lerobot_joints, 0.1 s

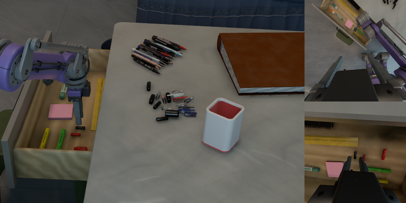R joints -29 75 108 -8 72 76, 580 192 48, 9 4 -100, -72 -69 -9, 24. L joints 11 -5 74 3 76 -11, 400 248 533, 0 0 -100, 0 -100 0, 80. Torso joints 21. Camera -150 -820 979, 59 57 -57, 72 -70 5
{"right_j1.pos": -29.4, "right_j2.pos": 74.5, "right_j3.pos": 107.9, "right_j4.pos": -7.6, "right_j5.pos": 72.4, "right_j6.pos": 76.3, "right_grip.pos": 30, "left_j1.pos": 11.1, "left_j2.pos": -5.5, "left_j3.pos": 74.4, "left_j4.pos": 2.8, "left_j5.pos": 76.2, "left_j6.pos": -11.4, "left_grip.pos": 100, "t1.pos": 20.8}

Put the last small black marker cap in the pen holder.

{"right_j1.pos": -28.9, "right_j2.pos": 77.1, "right_j3.pos": 107.9, "right_j4.pos": -6.3, "right_j5.pos": 72.1, "right_j6.pos": 75.0, "right_grip.pos": 30, "left_j1.pos": 11.1, "left_j2.pos": -5.5, "left_j3.pos": 74.4, "left_j4.pos": 2.8, "left_j5.pos": 76.2, "left_j6.pos": -11.5, "left_grip.pos": 100, "t1.pos": 20.7}
